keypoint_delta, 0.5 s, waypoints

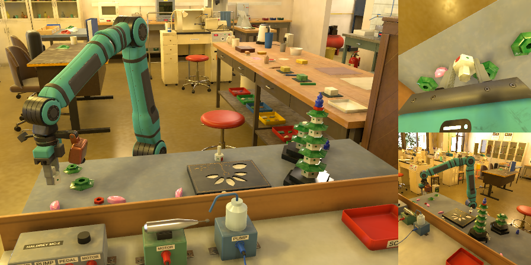R -469 559 1011, 0 100 0, 0 0 100, 42. Camera 619, 0 37 93, 100 0 0

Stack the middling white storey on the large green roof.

R705449565479501516520501485
